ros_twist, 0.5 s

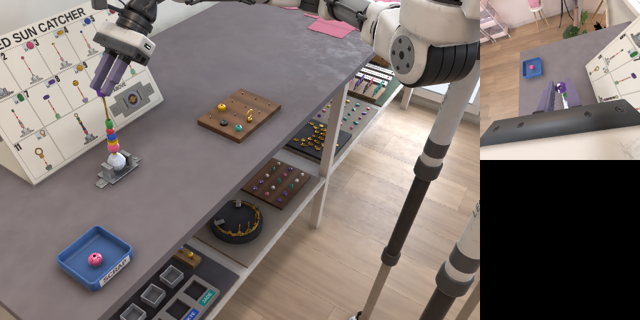R 823 -4 224, 33 66 -67, 89 -45 -1, 21. Camera 448 711 696, 10 -75 -65, -99 -16 3

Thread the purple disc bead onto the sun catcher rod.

twist: {linear: {x: 0.000, y: 0.000, z: -0.018}, angular: {x: 0.00, y: 0.00, z: 0.00}}
gripper: {position: 0.000}
